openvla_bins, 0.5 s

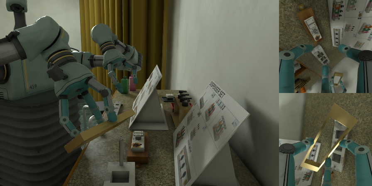R -88 69 459, 53 84 -12, -70 52 49, 65, tips 0 -39 147, 32 27 149, -32 27 149. L -57 -31 814, 42 89 -19, 91 -41 10, 67, tips 0 42 147, 36 -21 146, -36 -21 146. Base. Camera 430, 1 -97 -25

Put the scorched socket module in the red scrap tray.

128 128 128 128 128 128 90 128 128 128 128 128 128 128 128 128 131 140 125 147 157 131 121 128 128 128 128 128 128 128 128 128 128 128 128
